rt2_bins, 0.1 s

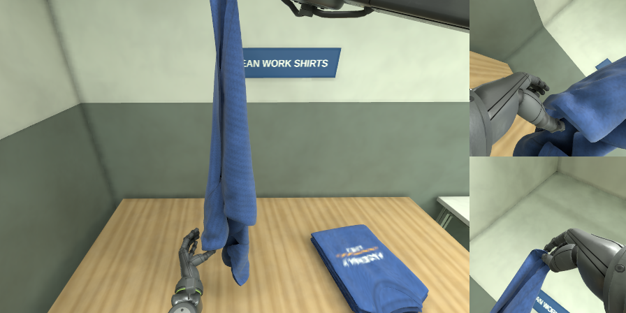R 601 12 902, 81 39 -43, 39 19 90, 0, tips 16 44 100, 19 55 107, 3 45 102, -10 44 102, -24 45 92. L 580 82 326, 80 -59 11, -59 -81 0, 65, tips 13 0 105, 18 -79 105, 3 -78 105, -10 -79 102, -23 -77 91. Base. Head 0 29. Camera 145 0 829, 88 0 -48, 0 -100 0

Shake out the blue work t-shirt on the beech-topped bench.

0 128 128 128 128 128 128 255 128 128 128 128 128 128 128 128 128 128 128 128 128 128 128 129 128 132 128 128 128 61 128 125 128 128 132 128 128 130 128 128 130 128 128 128 128 128 128 128 128 128
